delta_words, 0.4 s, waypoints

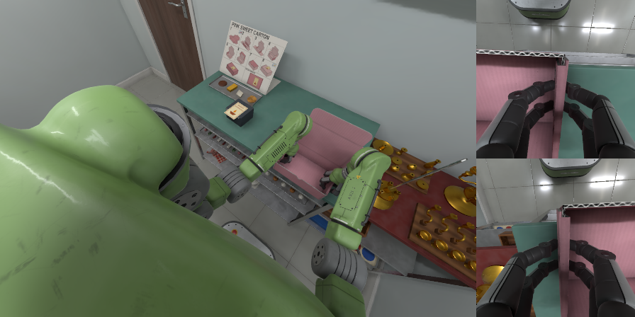R 408 677 237, 4 100 4, -75 0 66, 4, tips 19 -1 145, 18 19 144, -18 19 144, -18 -1 143. L 217 677 391, 3 100 5, -78 -1 63, 3, tips 19 13 145, 18 -6 146, -18 -7 145, -18 12 146. Base. Camera 1511, 0 87 49, 100 0 0

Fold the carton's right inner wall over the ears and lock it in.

R left 4 away 3 tipaway 0 close 4t500516492i500486495m500486495r500519489 L right 2 near 2 tipaway 0 close 3t500479489i500526485m500530481r500467481 B500500500
